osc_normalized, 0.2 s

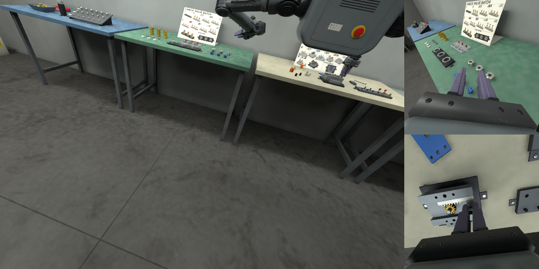R 557 -428 924, -3 0 -100, -2 -100 0, 12. L 497 477 1040, 57 72 -38, 66 -69 -31, 29. Base. Camera -1075 378 1232, 77 11 -63, 26 -95 16

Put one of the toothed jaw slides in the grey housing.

[0.000, 0.000, 0.000, 0.000, 0.000, 0.000, 0.44, 0.000, 0.000, 0.000, 0.000, 0.000, 0.000, 0.39, 0.000, 0.000, 0.000]
